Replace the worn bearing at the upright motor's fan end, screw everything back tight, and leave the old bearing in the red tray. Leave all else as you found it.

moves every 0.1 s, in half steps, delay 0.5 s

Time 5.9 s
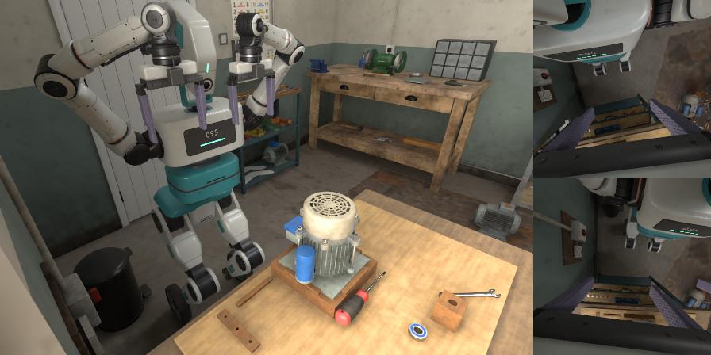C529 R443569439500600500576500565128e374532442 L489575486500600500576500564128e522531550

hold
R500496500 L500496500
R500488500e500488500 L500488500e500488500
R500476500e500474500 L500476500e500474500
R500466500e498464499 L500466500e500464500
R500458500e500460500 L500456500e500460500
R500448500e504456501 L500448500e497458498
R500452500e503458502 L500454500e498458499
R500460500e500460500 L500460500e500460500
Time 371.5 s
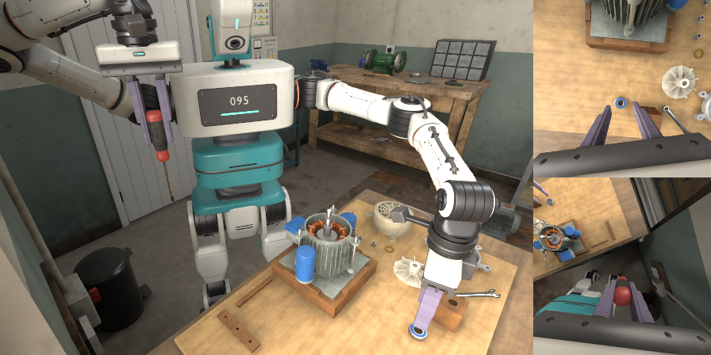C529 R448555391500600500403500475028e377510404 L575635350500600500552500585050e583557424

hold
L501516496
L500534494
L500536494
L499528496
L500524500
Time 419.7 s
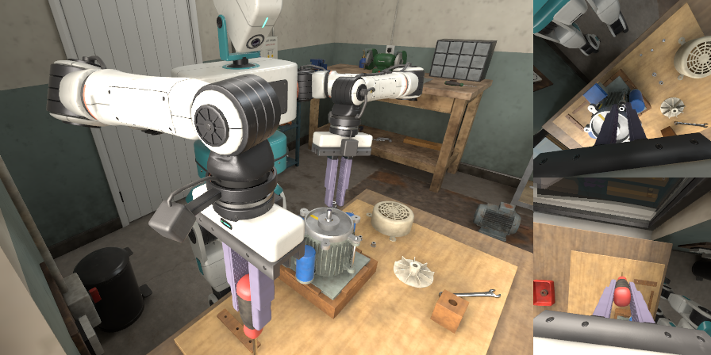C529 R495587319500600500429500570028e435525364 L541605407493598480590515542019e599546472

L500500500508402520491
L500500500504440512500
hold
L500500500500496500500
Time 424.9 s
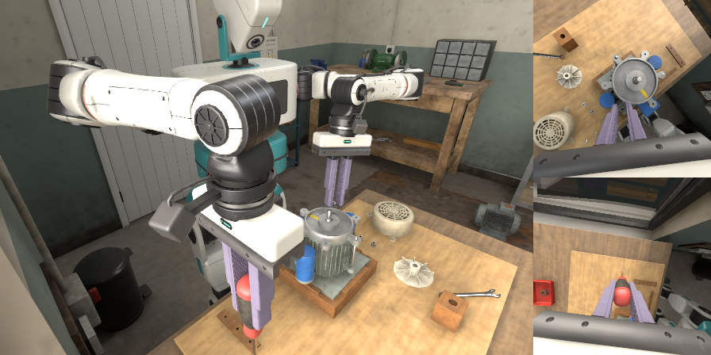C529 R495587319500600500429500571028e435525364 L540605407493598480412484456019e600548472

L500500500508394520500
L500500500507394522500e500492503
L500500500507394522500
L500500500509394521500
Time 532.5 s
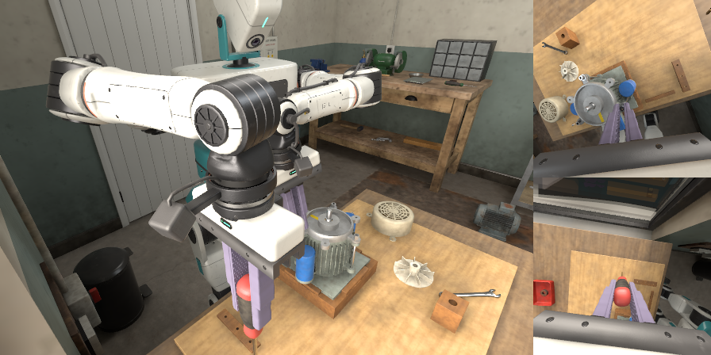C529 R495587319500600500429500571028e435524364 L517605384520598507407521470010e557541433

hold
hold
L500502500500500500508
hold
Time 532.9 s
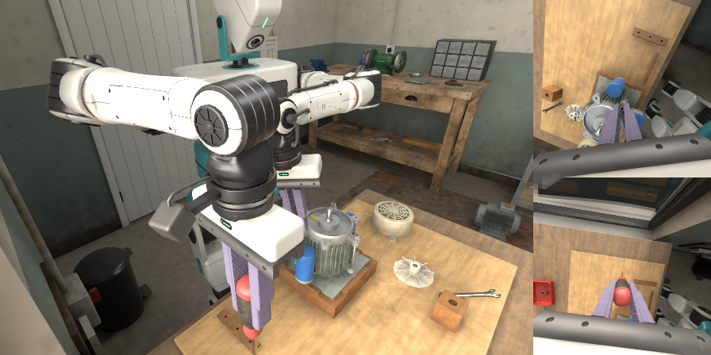C529 R495587319500600500429500571028e435524364 L517605384519598507408516537010e557542433

hold
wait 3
L500498500497474498500
L500498500489432495500e496494499
L500500500480404493500
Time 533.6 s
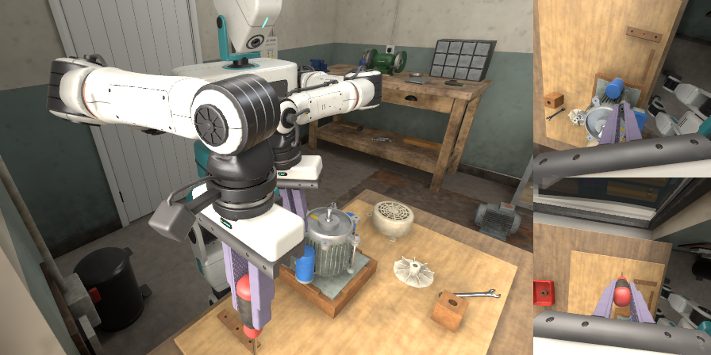C529 R495587319500600500429500571028e435524364 L517605384519598507409515538017e557542433

L500500500479396492500
L500500500479394492500e499492502
L500500500479394492500
L499500502479394492500
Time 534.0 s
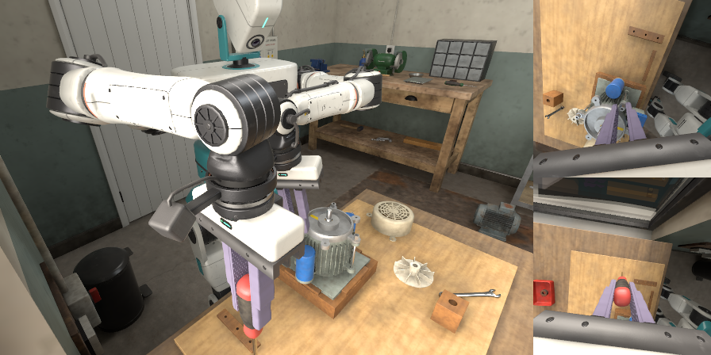C529 R495587319500600500429500570028e435524364 L517605384519598508404517523018e556541433

L500500500479394492500e499490502
L500500500480394493500
L500500500480394493500
L500500500480394493500e499490502
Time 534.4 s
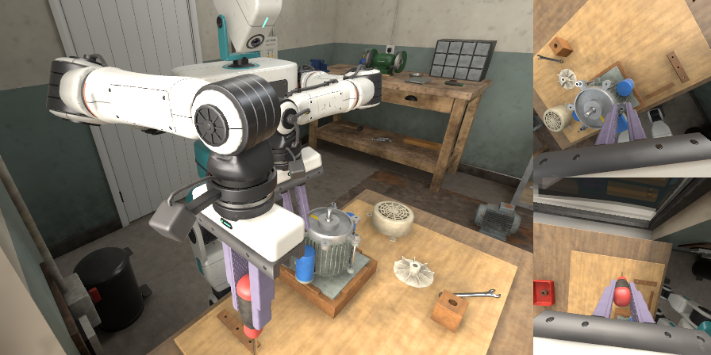C529 R495587319500600500429500571028e435524364 L518605384519598507419520445018e557540434

L500500500480394491500
L500500500480394491500
L499500502479394492500
L500500500479394492500e500490503
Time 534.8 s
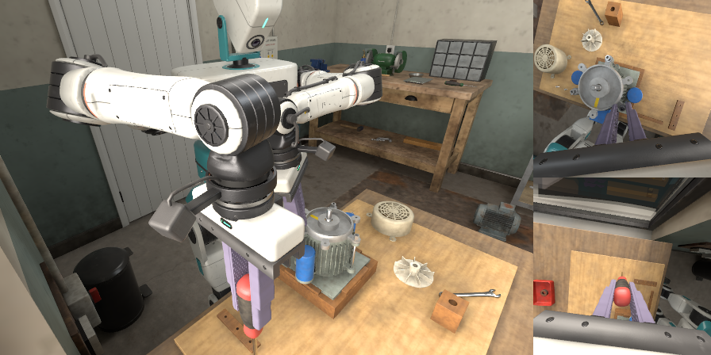C529 R495587319500600500429500571028e435524364 L517605384519598507486510402018e557539434

L500500500480394493500
L500500500480394493500
L500500500479394492500e498488503
L500500500479394492500
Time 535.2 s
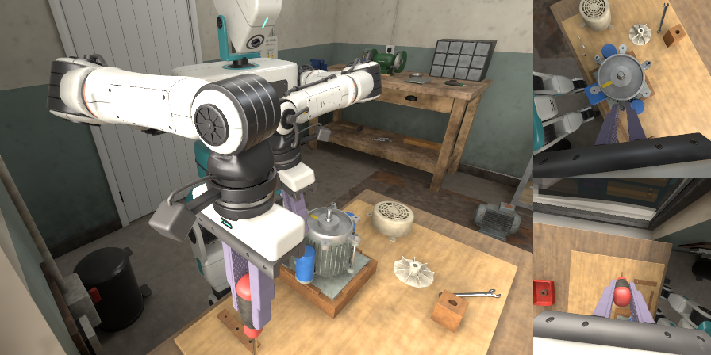C529 R495587319500600500429500570028e435524364 L517606384520598507562493422018e556537434

L500498500479394492500
L500500500480394493500e496486502
L500500500480396493500
L500500500479396492500
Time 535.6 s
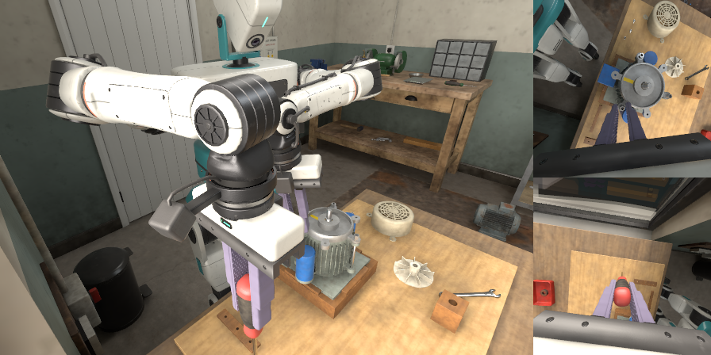C529 R495587319500600500429500571028e435524364 L517606384519598507598481493018e556535434

L500500500479394492500e496488502
L500500500479394492500
L500500500479394492500e493484503
L502500501485418494491
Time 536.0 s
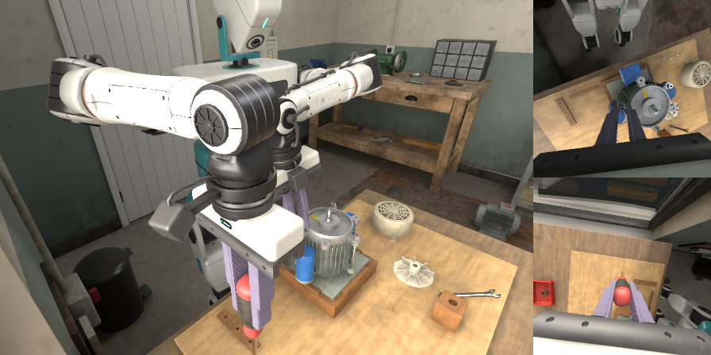C529 R495587319500600500429500571028e435524364 L517605384519598507570481569018e555532435

L500498500492462497500
L500500500497490500500
hold
hold
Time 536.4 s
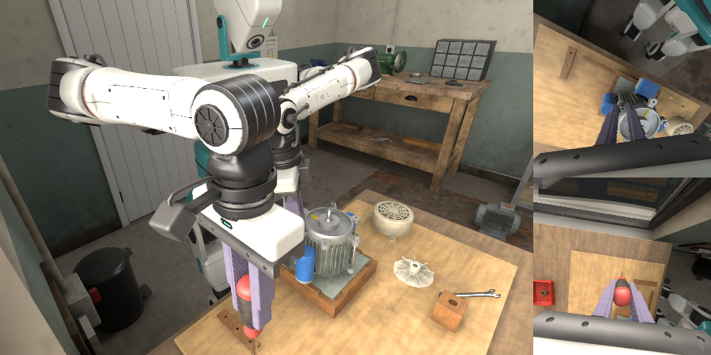C529 R495587319500600500429500570028e435524364 L517606384520598507497493600018e554529435

hold
L500500500506526502500
L500500500514568505500
L500500500520596507500e504512498
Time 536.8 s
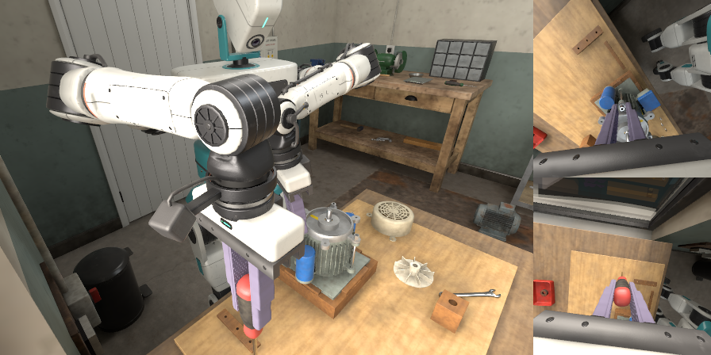C529 R495587319500600500429500570028e435524364 L517605384519598507470499595010e554529436

L500500500521604508500
L500500500521606508500
L500500500521606508500e503508500
L500500500521606508500
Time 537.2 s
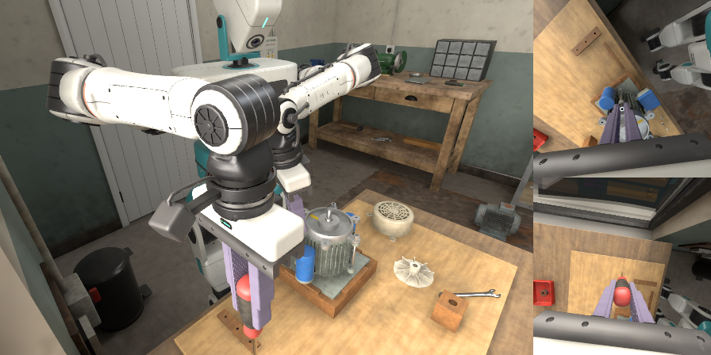C529 R495587319500600500429500571028e435524364 L517605384519598507485496599010e554530435

L500500500521606508500
L500500500521606508500
L500500500521606508500e500508497
L500500500521606508500
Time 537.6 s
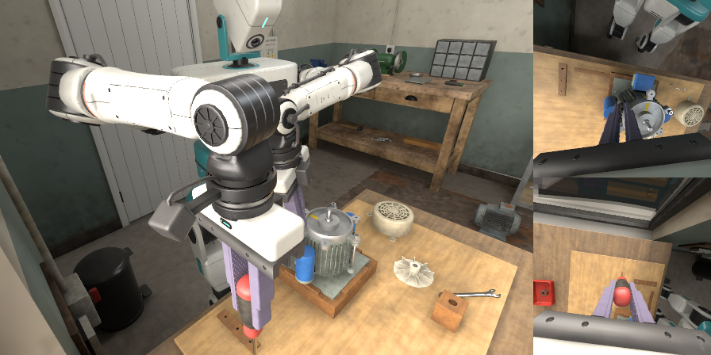C529 R495587319500600500429500571028e435524364 L518605384519598507560483578010e555533435

L502500501520606507500
L502500501520606507500e503506500
L502502501521606508500
L502502501521606508500
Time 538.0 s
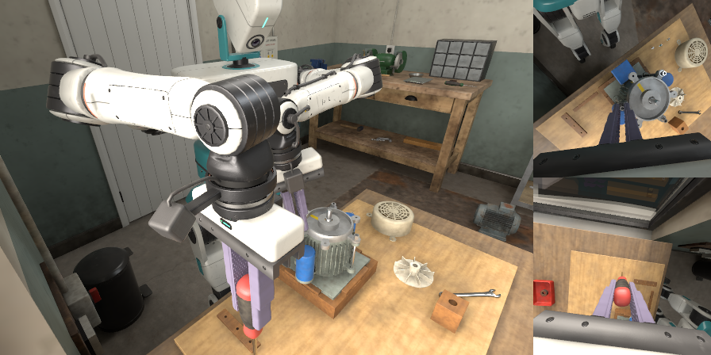C529 R495587319500600500429500571028e435524364 L517605384519598507598480507010e556535434

L500500500521606508500e500504500
L500500500520606507500
L500500500520606507500
L500500500521606508500e500504500
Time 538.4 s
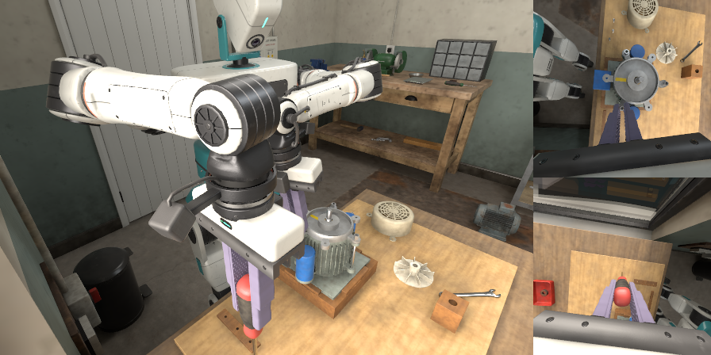C529 R495587319500600500429500570028e435524364 L517605384519598507572491431010e556538434

L500500500521606508500
L500500500521606508500
L500500500521606508500
L500500500521606508500e500502500
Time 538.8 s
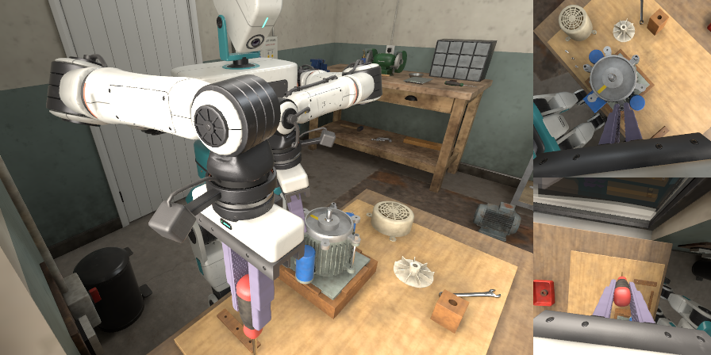C529 R495587319500600500429500571028e435524364 L517605384519598507499507400010e557539434

L500500500521606508500
L500500500520606507500
L500502500520606509500e501504498
L500502500517580507500
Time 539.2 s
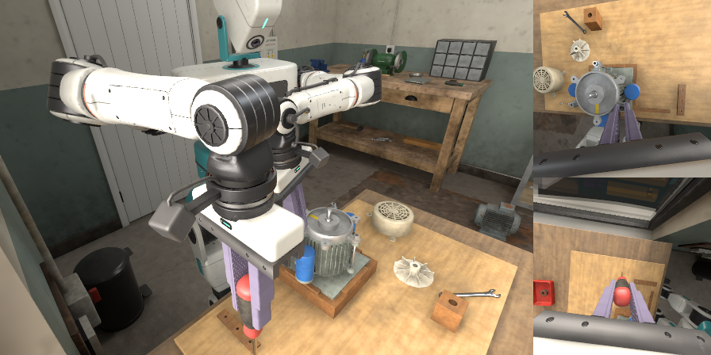C529 R495587319500600500429500571028e435524364 L517605384519598507427519434010e557541433

L500502500508538503500
hold
hold
L500502500500500500508
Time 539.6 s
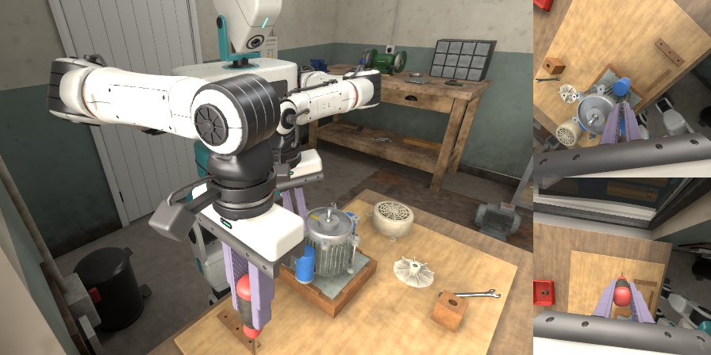C529 R495587319500600500429500570028e435524364 L517605384520598507402519511010e557541433

hold
hold
hold
L500498500498490499500
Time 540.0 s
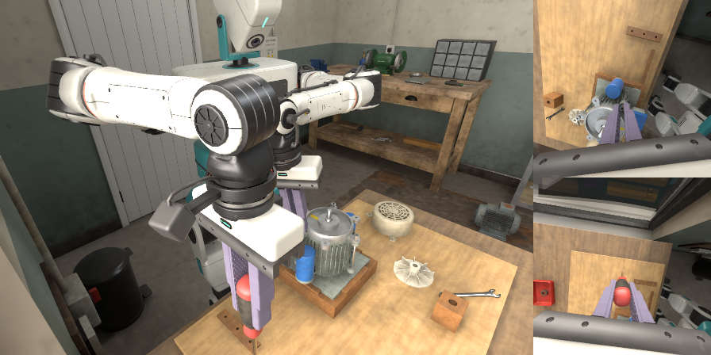C529 R495587319500600500429500571028e435524364 L517605384519598507409515538010e557542433

L500498500491454496500
L500500500483416493500e500492503
L500500500480398493500
L502500501479394492500
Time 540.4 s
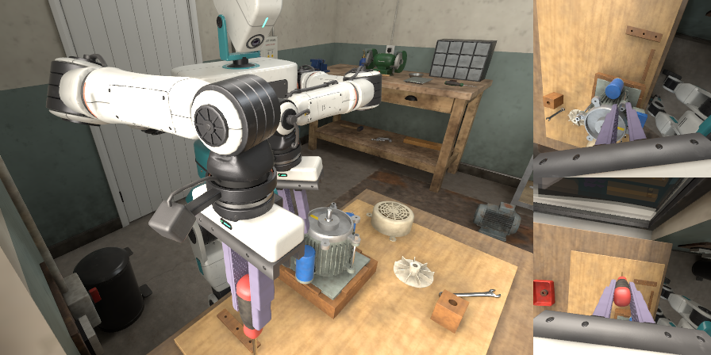C529 R495587319500600500429500571028e435524364 L517606384519598507409515538018e557542433

L499500502479394492500
L500500500479394492500e500490503
L500500500479394492500
L500500500479394492500
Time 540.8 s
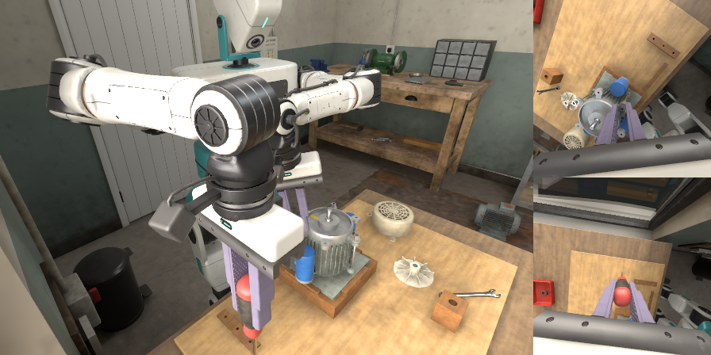C529 R495587319500600500429500571028e435524364 L517605384519598507403520484018e557541433

L500500500480394493500e498496499
L500500500480394493500
L500500500480394491500e496488502
L500500500480394491500
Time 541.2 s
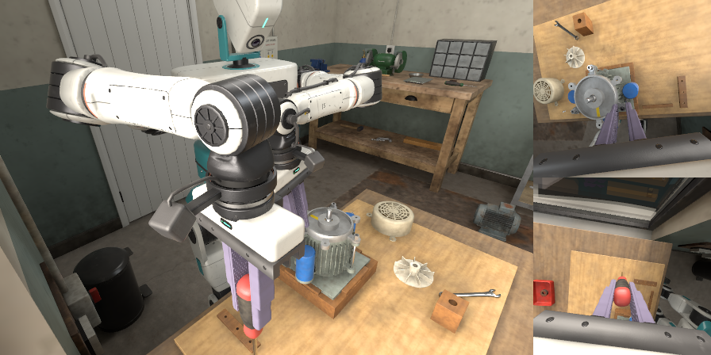C529 R495587319500600500429500571028e435524364 L517605384519598507448516416018e557540434

L500498500479394492500
L500500500479394492500
L500500500479394492500e498486503
L499500502480394493500
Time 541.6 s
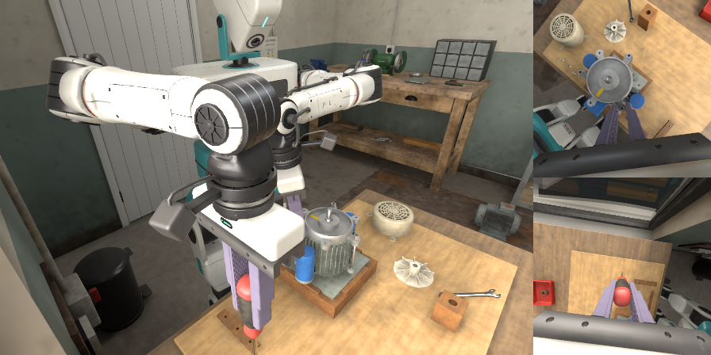C529 R495587319500600500429500570028e435524364 L518606384520598507526502403018e556538434

L499500502480394493500
L500500500479394492500
L500500500479394492500e496484502
L500500500479394492500
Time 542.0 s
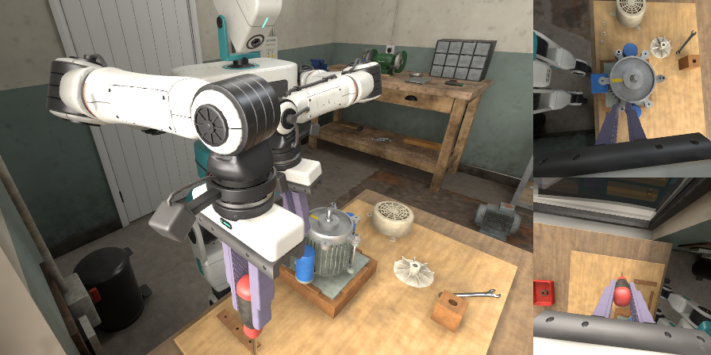C529 R495587319500600500429500570028e435524364 L518605384520598507587486453018e556536434

L500500500479394492500
L500500500480396493500
L500500500480396493500e496488502
L500500500479394492500
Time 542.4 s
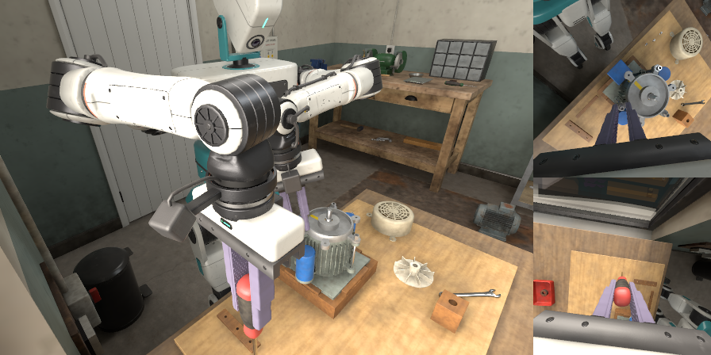C529 R495587319500600500429500570028e435524364 L517605384519598507592479534018e555534435

L500500500479394492500
L500500500480402493491e495484504
L500500500488438496500
hold
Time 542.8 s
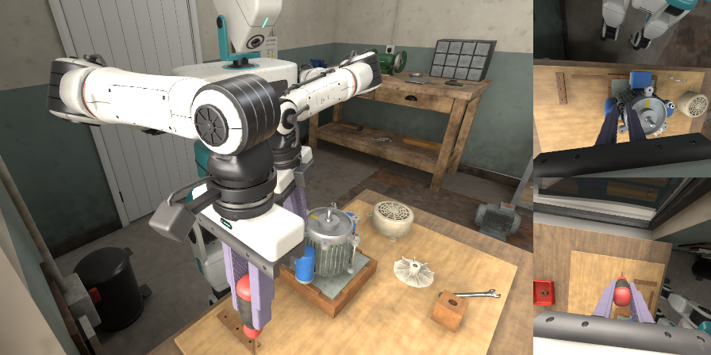C529 R495587319500600500429500570028e435524364 L517606384519598507537486592018e555532435

hold
hold
hold
L502500501503508500500
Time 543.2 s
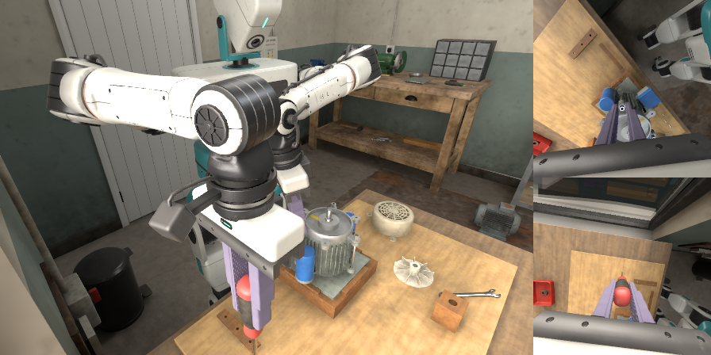C529 R495587319500600500429500571028e435524364 L517606384519598507471499596018e554529435

L502500501509544501500
L502500501515584506500
L500500500520602509500e506510499
L500500500521606508500
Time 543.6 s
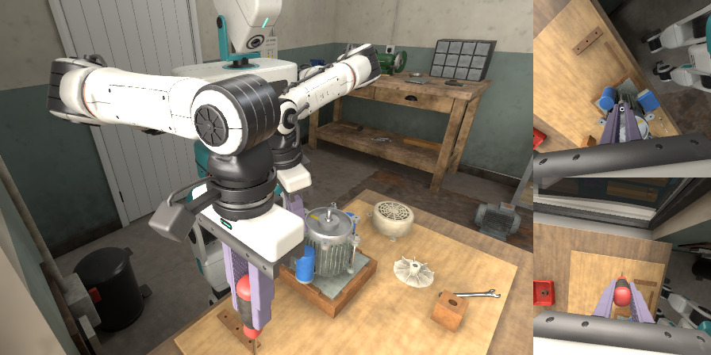C529 R495587319500600500429500571028e435524364 L517605384519598507470499596010e554529436

L500500500523606506500
L500500500521606508500
L500500500521606508500e503506500
L500500500521606508500
